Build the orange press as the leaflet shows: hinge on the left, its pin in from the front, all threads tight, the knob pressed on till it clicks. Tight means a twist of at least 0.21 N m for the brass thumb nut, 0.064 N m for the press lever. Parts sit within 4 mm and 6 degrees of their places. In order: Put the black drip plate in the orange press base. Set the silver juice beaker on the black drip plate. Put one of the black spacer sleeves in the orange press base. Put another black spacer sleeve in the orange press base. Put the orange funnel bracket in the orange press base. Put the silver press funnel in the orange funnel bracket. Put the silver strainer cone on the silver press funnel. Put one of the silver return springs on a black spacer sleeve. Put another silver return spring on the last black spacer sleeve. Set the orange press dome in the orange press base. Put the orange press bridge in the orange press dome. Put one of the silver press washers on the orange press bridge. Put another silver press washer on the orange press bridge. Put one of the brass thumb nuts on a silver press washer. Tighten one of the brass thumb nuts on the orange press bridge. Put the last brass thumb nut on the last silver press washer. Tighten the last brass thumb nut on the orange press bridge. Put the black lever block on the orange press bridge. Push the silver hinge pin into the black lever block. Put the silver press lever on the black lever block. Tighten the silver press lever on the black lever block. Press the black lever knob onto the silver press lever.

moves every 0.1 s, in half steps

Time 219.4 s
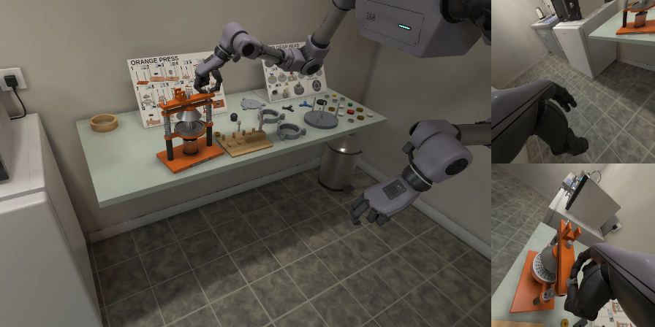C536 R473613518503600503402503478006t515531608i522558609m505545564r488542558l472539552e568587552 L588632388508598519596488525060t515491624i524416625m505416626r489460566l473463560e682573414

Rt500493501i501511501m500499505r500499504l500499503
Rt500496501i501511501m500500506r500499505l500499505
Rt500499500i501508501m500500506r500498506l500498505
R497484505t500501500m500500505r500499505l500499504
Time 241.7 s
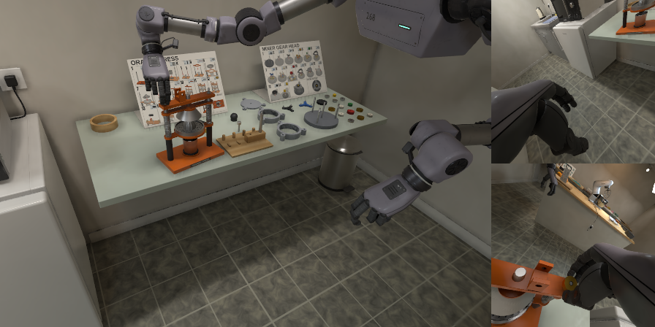C536 R440607489500600500535500406024t515527625i522567626m505564626r489540566l473538559e508552511 L588632388508598519596488525060t515491624i524416625m505416626r489460566l473463560e682573414

R500500500500510500500t500507498i500495499m500498499
R499502502500536500500t501513497i499493498m500497498r500500497l500500498
R499502502500564500500t501511498i500495499m500498498
R502502501500582500500t501511497i499494498m500497498r500500497l500500497
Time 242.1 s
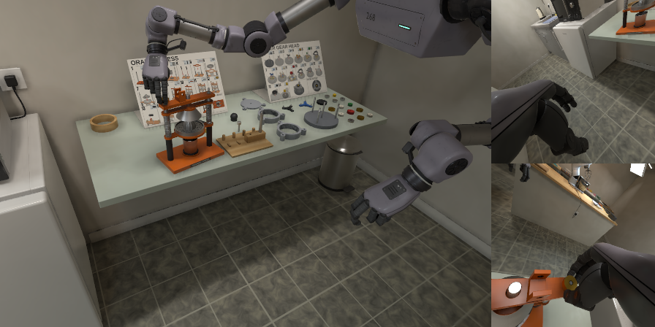C536 R440607489500600501503501400021t514530624i522566625m505563625r489540563l473538557e514562516 L588632388508598519596487525060t515491624i524416625m505416626r489460566l473463560e682573413

R501500498500594500500t502512497i499492498m500495498r500500497
R501500498498602501500t503513497r500500497l500500498
R501500496498604501500t503515496i499491498m500494498l500500498
R499500496499604502500t504517495i499491498r500500497l500500498
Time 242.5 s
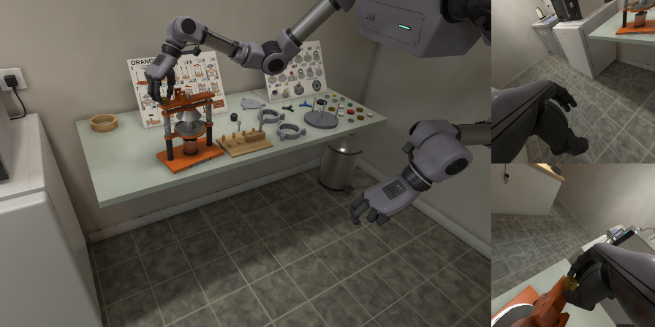C536 R440607489500600500433501426020t514529624i522566625m505562625r489540560l473538555e530578520 L588632389508598519596487525060t515491624i524416625m505416626r489460566l473463560e682573414

R497500497499604502500l500501498
R497500497499604502500r500501497l500501498
R497500497499608502500l500501498
R497500495500606500500
